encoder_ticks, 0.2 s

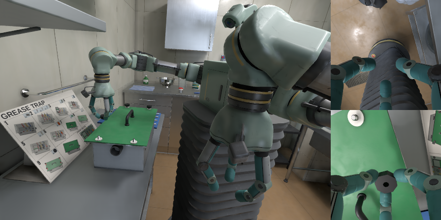R joints 98 23 -92 82 -120 112 -90, 557 -105 218, 0 0 -100, 39 -92 0, 26, tips 0 -20 146, 19 11 146, -18 10 145. L joints 105 87 -79 131 -125 139 -16, 287 409 275, 0 0 -100, 99 -17 0, 34, tips 0 25 147, 21 -13 146, -22 -13 147. Torso joints 432. Base. Camera 469 618 492, -24 -92 -32, -97 23 7
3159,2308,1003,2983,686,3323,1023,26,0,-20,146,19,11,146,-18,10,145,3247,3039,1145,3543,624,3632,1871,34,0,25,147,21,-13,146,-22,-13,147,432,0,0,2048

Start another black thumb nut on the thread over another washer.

3165,2188,1001,2882,694,3322,923,11,0,-11,143,9,4,141,-10,5,141,3246,3039,1145,3544,625,3630,1872,34,0,26,146,22,-13,147,-22,-13,146,433,0,0,2048
